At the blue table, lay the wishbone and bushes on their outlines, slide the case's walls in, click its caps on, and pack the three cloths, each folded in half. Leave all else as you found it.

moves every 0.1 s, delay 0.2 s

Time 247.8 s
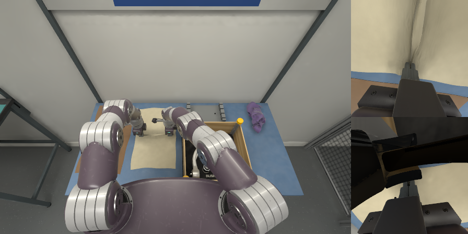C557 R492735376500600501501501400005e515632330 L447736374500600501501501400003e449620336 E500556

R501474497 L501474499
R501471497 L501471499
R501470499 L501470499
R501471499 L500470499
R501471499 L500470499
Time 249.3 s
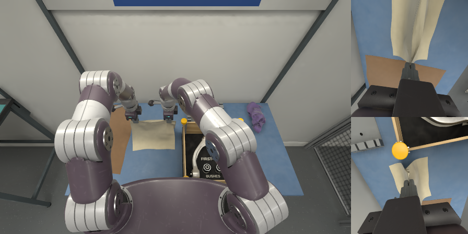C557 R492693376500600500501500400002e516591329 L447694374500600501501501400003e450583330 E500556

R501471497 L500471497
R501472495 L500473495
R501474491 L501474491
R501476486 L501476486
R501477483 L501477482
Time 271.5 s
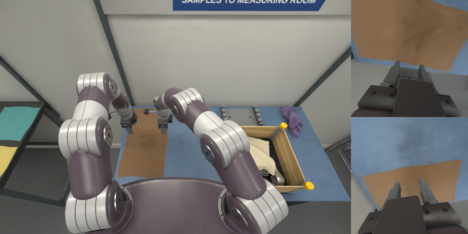C557 R484706369500600499498499400050e510600327 L438707369501600499498499400051e444589334 E500556

R496527499 L496526499
R498525499 L498524499
R499521500 L498520500
R499515500 L499514499
R500508499 L500508499
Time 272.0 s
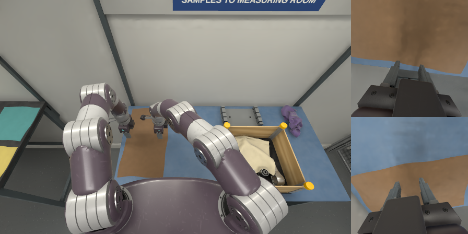C557 R478719369500600500497500400050e507615327 L433720369500600500498500400051e440602336 E500556

R501503499 L501503499
L501500499
R501499499
hold
hold
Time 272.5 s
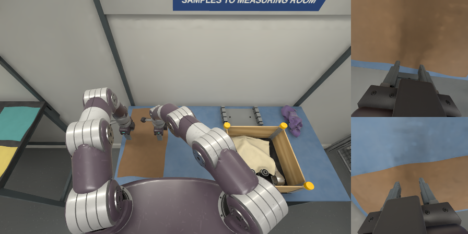C557 R478724369499600500497500400050e507620326 L432725369500600500498500400051e439606336 E500556

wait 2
R503498499 L502498499
hold
L502499499
hold
R501499499
hold
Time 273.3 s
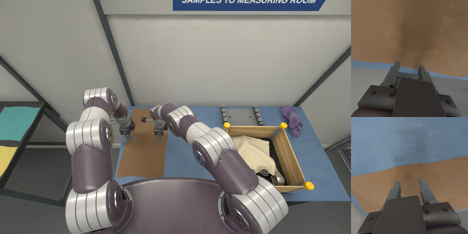C557 R478724369499600500497500400050e507620326 L433725369500600500498500400051e440606336 E500556

R501501499 L501500499
R501503498 L501503499
R501508498 L500508499
R500512498 L500512499
R500514499500500500500 L500513499
R500515499 L500514498
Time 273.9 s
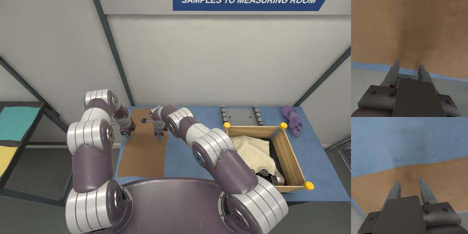C557 R478727369500600500497500400050e507622326 L433728369500600500498500400051e440608336 E500556

R501515498 L500514498
R501513498500500500500 L500513499
R500510499 L500510499500501500500
R501506499 L500506499
R501502499 L500502499
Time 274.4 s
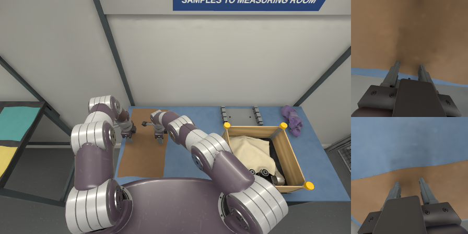C557 R478735369500600499497499400050e508632325 L432736369500600500497500400051e439616336 E500556

R501500499
hold
L501499499
hold
R501500499 L501500499
R501501499 L501501499
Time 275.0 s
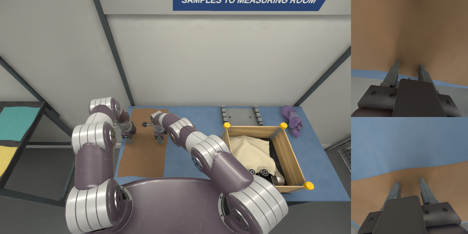C557 R478736369500600500497500400050e508635324 L432737369500600500497500400051e439618336 E500556

R501502499 L501501499
R501501499 L501501499
R502502498500500500503 L501502499
R502503498500500500503 L501502499
R502502498500500500503 L501502499
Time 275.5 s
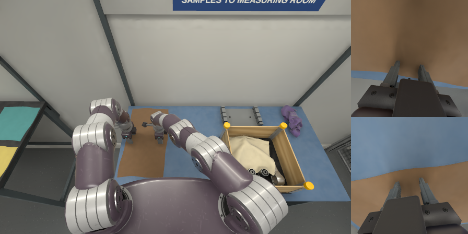C557 R477737370500600500497500400050e508637324 L432738369500600500497500400051e439619336 E500556

R502502498499500500490 L500503499500500500494
R502502498499500500490 L500502499
hold
R502502497500500500503
R502502497499500500496 L501502498500500500493
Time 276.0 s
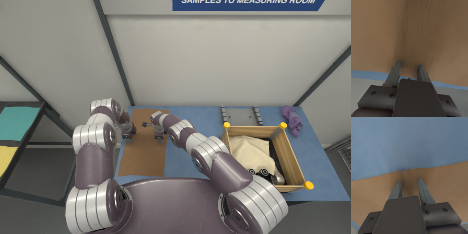C557 R477737370500600500497500400043e508637324 L432738370500600500497500400045e439620336 E500556

R501502498499500499500
L501501498
R502502497
R502502497500500500493 L501502498499500500494
R502501497
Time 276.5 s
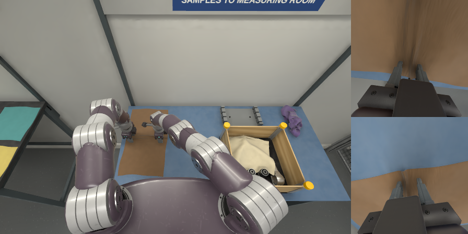C557 R477737370501600500497500400039e508638324 L432738370500600501497501400038e439620336 E500556

R502501497499500500493 L501502498500500500493
hold
R502502498499500500493 L501501498499500500494
hold
R502502498500500500494 L501502498500500500493
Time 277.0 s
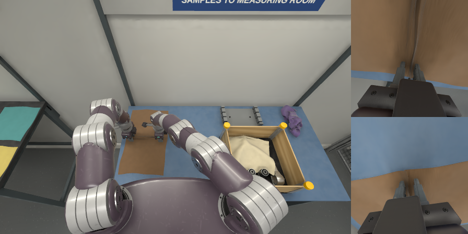C557 R477737370500600500497500400018e508637324 L432738370500600501497501400019e439619336 E500556

hold
R502502497500500500496 L501502498500500500495
hold
hold
hold
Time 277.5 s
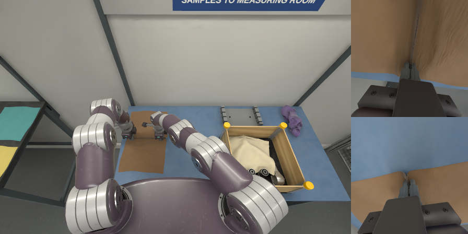C557 R477737370500600501497501400007e508637324 L432738370500600501497501400006e439620336 E500556

hold
hold
hold
L500501498
R502503498
L501502498
R502502497
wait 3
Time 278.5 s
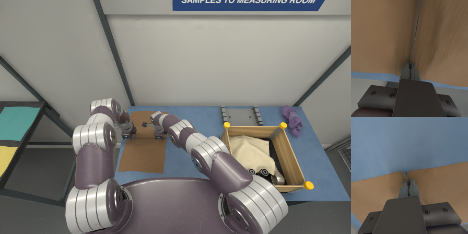C557 R477737370500600501497501400007e508637324 L432738370500600501497501400006e439620336 E500556

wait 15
R502503497
hold
R502502497
hold
hold
hold
hold
hold
hold
R502503497
hold
R502502497
hold
hold
hold
hold
hold
hold
R502503497
hold
R502502497
R502502497499500500495 L501501498499500500495
L501502498
hold
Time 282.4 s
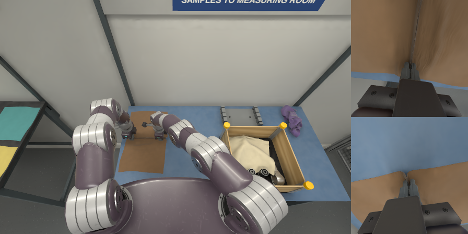C557 R477737370500600501497501400007e508637324 L432738370500600501497501400006e439620336 E500556

hold
hold
R502503498 L500501499
hold
hold
R502500498 L500499499
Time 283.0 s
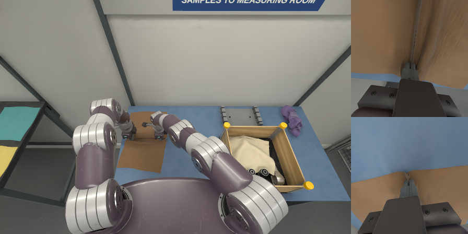C557 R477737370500600500497500400003e508638324 L432738370500600500497500400002e439620336 E500556

R502496497 L500495499
R502488498 L501488499
R502480498 L501480498
R502475498 L501474498
R502472498 L501471498
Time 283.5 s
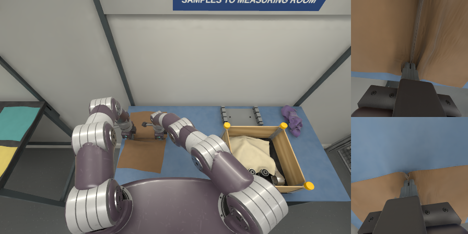C557 R477735369500600500497500400003e508633324 L432736369500600500497500400002e439617336 E500556

R502471498 L500471499
R502470499 L500471499
R501470499 L500470499
R501471499 L501470499
R501471499 L501469499
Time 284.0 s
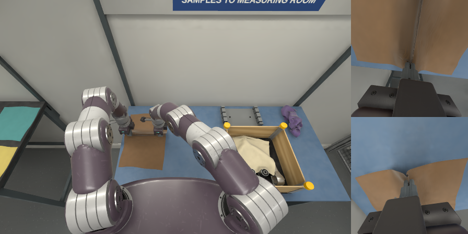C557 R477721369500600500497500400003e507617326 L432722369500600500497500400002e439603336 E500556

R502470499 L501470499
R502471499 L500471499
R501470499 L500470499
R501471499 L500470499
R501471499 L501470499
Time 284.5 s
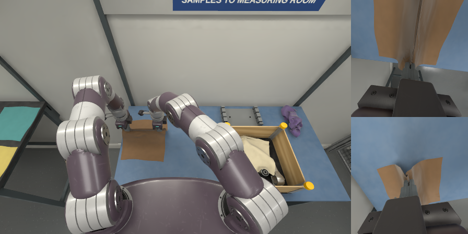C557 R478706369500600500497500400003e507602326 L432707369500600500497500400002e440590333 E500556

R501471499 L501470499
R501471499 L501470498
R501470499 L501470499
R502471498 L501471498
R503472496 L503472496
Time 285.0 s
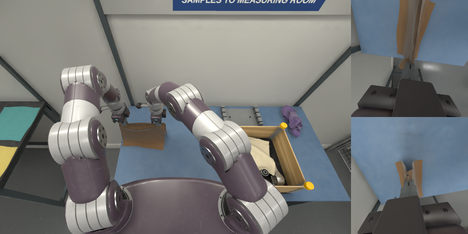C557 R477691369500600500497500400003e508590324 L432692369500600500497500400002e441577329 E500556

R505473493 L505473492500499500500
R508475488 L508475488
R511476485500499500500 L510475485
R513478482 L512477482
R513478480 L513478480500499500500
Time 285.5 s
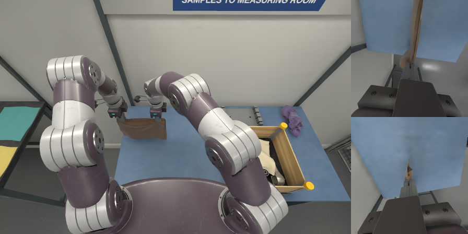C557 R479677366500600500497500400003e511578320 L434678366500600500498500400002e443566322 E500556

R514478479499499499500 L514478479
R514478480 L514478478499499500500
R514479480 L514479479
R514479480 L514479479499499500500
R514478479500499500500 L515478478
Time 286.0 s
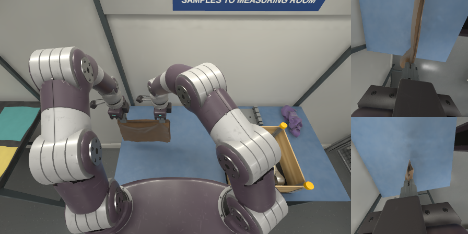C557 R486665357500600500499500400003e516564313 L440666357500600501499501400002e447554313 E500556

R514478479 L515478478500499500500
R514479479 L514479479
R515480480499499499500 L515480480
R517481481 L517482480
R519484481 L519484480499499500500
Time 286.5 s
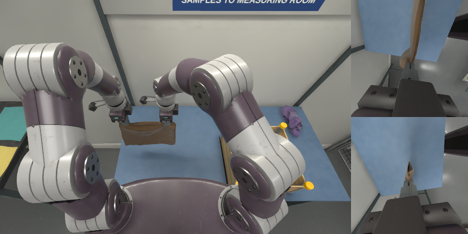C557 R493654347500600501500501400003e522552303 L447655346500600501500501400002e451544301 E500556

R522486481 L522486481
R524488482 L524488482
R525489483 L526489483
R525490483 L526490483
R525490482 L526491483
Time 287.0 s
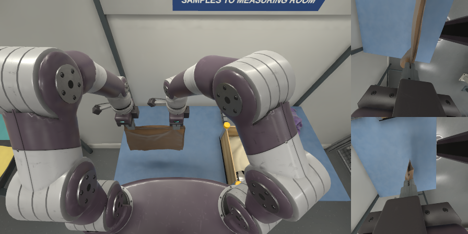C557 R503646337500600500501500400003e531544293 L458647337499600500501500400002e456539289 E500556

R526490482 L526490483
R526490482 L527490482
R526490483e514488483 L527490482e503499492
R526490483 L526491483
R525490483 L525491484
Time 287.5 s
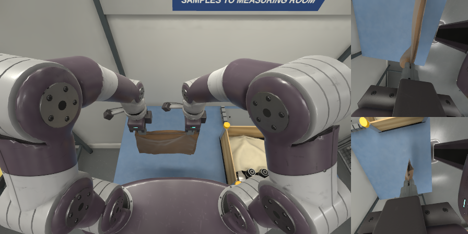C557 R516641329500600500501500400003e539538283 L471642328499600500501500400002e459536280 E500556

R522492485 L523492485
R519493487 L520492487
R514495491 L514495491
R508496494500500500500 L509497494
hold
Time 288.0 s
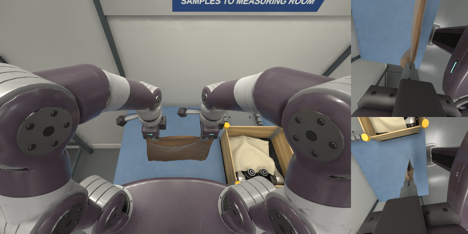C557 R529638321500600500501500400003e546535272 L484639321500600500501500400002e461535274 E500556

hold
hold
hold
hold
R499500500 L499500500
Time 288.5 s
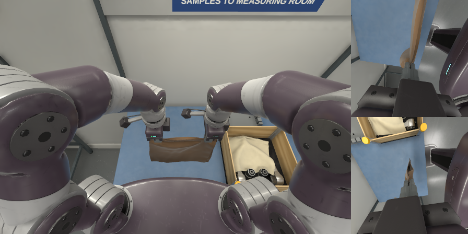C557 R531637320500600500501500400003e547535270 L486638319500600500501500400002e461534274 E500556

hold
hold
hold
hold
hold
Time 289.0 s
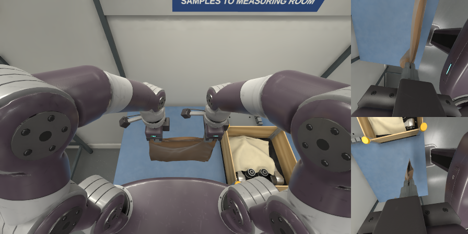C557 R531637320500600500501500400003e547535270 L486638319500600500501500400002e461534274 E500556

hold
hold
hold
hold
hold
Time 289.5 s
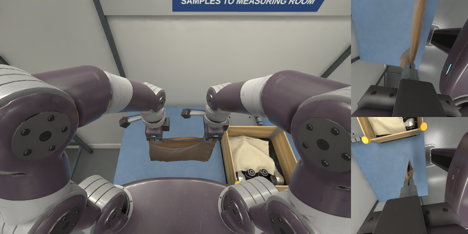C557 R531637320500600500501500400003e547535270 L486638319500600500501500400002e461534274 E500556

hold
hold
hold
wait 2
B499494500
B498482500
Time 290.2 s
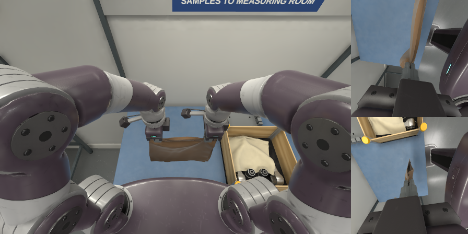C557 R531637320500600500501500400003e547535270 L486638319500600500501500400002e461534274 E500556

B497468500
B497456499
B496447499
B495440499
R500500500 B494436500
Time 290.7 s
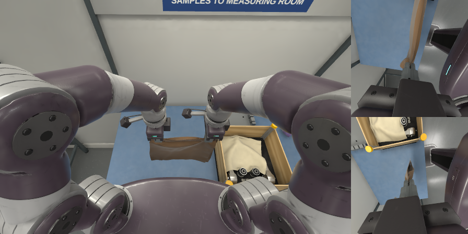C557 R532637320500600500501500400003e546535270 L487638319500600500501500400002e460534274 E500556

B494437500
B495441500
B495447499
B496456499
B497467500
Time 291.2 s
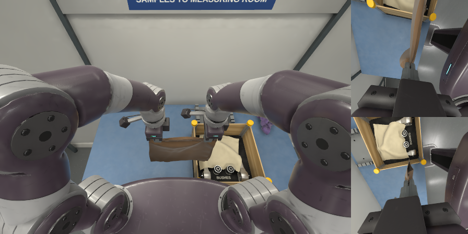C556 R530637320500600500501500400003e543535271 L485638319500600500501500400002e457534274 E500556

B499480500
hold
hold
hold
hold
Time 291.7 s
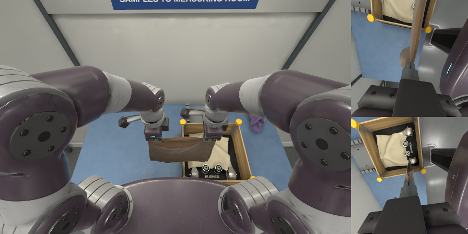C557 R529637320500600500501500400003e545535271 L484638319500600500501500400002e459534274 E500556

hold
hold
hold
hold
hold
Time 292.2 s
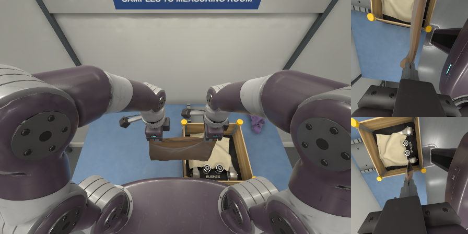C557 R531637320500600500501500400003e546535271 L486638319500600500501500400002e460534274 E500556

hold
hold
R503499499e502506495 L503499499e499507496
R507499499e503505493 L507499499e500506497
R513499498e502500496 L513499498
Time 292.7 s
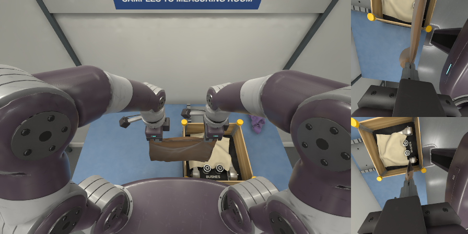C557 R531637320500600500501500400003e547534270 L486638319500600500501500400002e461534274 E500556

R518499498e502495499 L519499498e505498505
R524501498 L523501498
R527500497 L527500498
R528499497 L529500498
R529499497 L529499497
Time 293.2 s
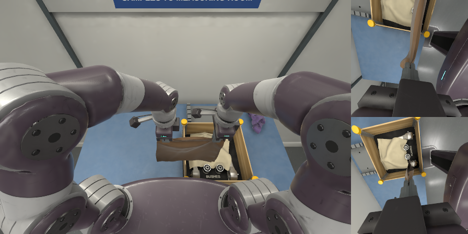C557 R540636319499600500501500400003e548534268 L495637319499600500501500400002e463535275 E500556

R529499497 L528499497
R528499497 L528500498
R528500497 L529500498
R528500497 L529499498
R528499498 L528499498
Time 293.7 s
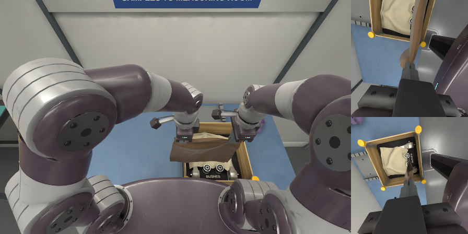C557 R555636318500600500501500400003e549534266 L510637318499600500501500400002e470537279 E500556

R528499498 L527500497
R527500497 L526500497
R525501496500499500500 L525501497
R521504495 L521504495
R516507493500500499500 L516508493501500499500
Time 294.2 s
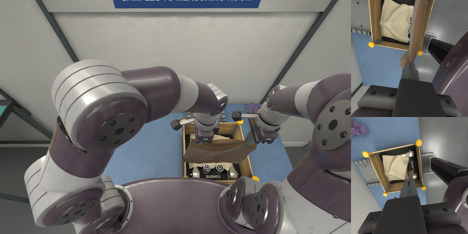C557 R570636317500600500501500400003e550534268 L525637316499600499501499400002e479540282 E500556

R509511490 L509512491
R504514488 L504514488
R501516488 L500516487
R499517488 L498518487
R498517489 L498518490
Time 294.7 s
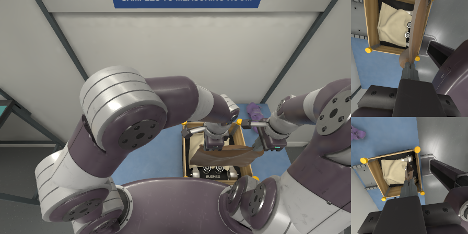C557 R576642313500600500501500400003e553535271 L531643312500600500501500400002e485542282 E500556

R499517491 L499517492
R499516494 L499516495
R499516497 L499516497
R499516498 L499517498
R499516498 L499517498
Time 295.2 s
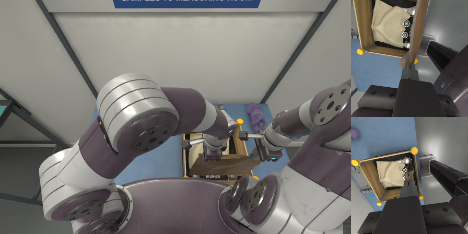C557 R576652308500600500501500400003e556537275 L531653308500600500501500400002e489545283 E500556

R498516498 L499516499
R498515499 L499516498
R498514498 L499514498
R499511498 L499511499
R499508498 L498508499
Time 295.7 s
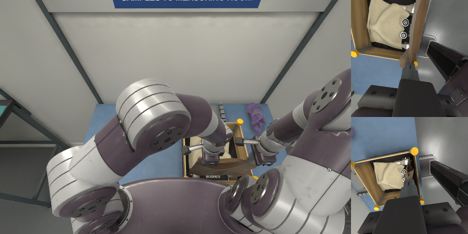C557 R576661308500600500501500400003e560541282 L531662307500600500501500400002e493550285 E500556

R499504500 L498505499
hold
R499500499
hold
hold
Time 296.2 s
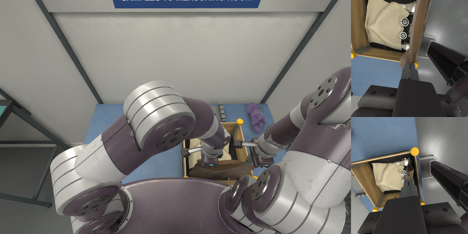C557 R576664308500600500501500400003e562543285 L531665307500600500501500400002e495552286 E500556

hold
R498501501 L499501501
R498503503 L499504502
R499507505 L499508505
R499510508 L499511508
